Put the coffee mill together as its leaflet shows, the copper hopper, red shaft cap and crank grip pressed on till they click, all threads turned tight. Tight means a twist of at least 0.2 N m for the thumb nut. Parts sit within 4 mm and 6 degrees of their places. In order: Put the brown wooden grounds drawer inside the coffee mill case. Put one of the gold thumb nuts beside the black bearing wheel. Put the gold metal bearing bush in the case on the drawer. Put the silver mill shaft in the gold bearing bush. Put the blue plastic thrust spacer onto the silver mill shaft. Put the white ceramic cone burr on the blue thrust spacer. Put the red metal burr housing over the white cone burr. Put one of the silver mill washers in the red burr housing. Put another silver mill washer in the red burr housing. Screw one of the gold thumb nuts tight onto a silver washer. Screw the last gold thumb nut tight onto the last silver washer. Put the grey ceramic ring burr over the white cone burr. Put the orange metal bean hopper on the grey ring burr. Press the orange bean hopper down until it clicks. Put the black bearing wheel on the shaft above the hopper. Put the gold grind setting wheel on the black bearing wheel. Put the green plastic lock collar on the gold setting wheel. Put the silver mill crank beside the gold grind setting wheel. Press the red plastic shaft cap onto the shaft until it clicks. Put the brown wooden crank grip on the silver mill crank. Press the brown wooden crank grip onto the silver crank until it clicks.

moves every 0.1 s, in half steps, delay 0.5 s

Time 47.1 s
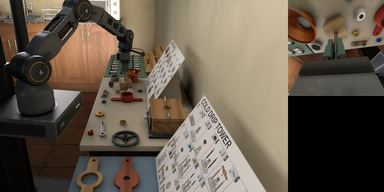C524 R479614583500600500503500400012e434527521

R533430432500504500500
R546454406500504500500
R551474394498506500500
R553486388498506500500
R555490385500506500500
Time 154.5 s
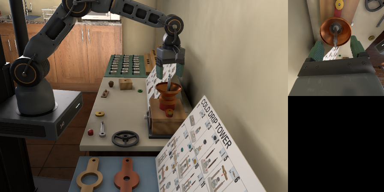C524 R530585480500600500407500462080e448516475

R500528500
hold
hold
R500506500
R500480500
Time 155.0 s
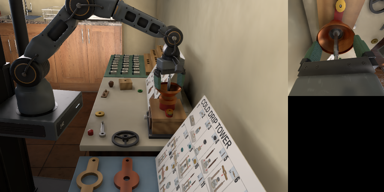C524 R530594480500600500407500463091e450518475

R500444500
R496412498500500498460
R474414493500500500460
R445434484500500500460
R413462474
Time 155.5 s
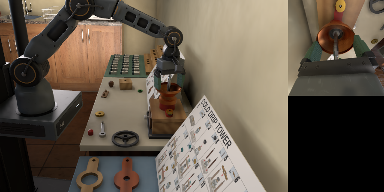C524 R530594480500600500407500462091e450518475

R390486465
R382514459500500502460
R386534455
R402560450
R420580448
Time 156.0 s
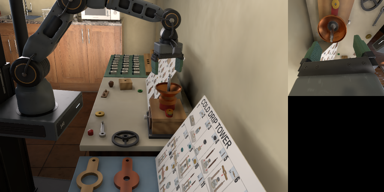C524 R525577478500600500407500462091e442512474

R442598449
R460608450
R476616451
R486618455
R496612460
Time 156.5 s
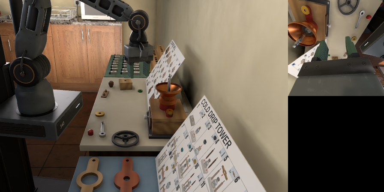C524 R498582467501600500407501462046e418501471

R502600464
R505576472
R503550482
R502524492
hold
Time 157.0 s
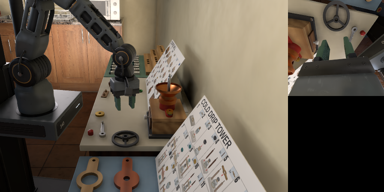C524 R488610454500600501407500463042e425504467

R502500500500498500500
hold
hold
R502520504
R504538506
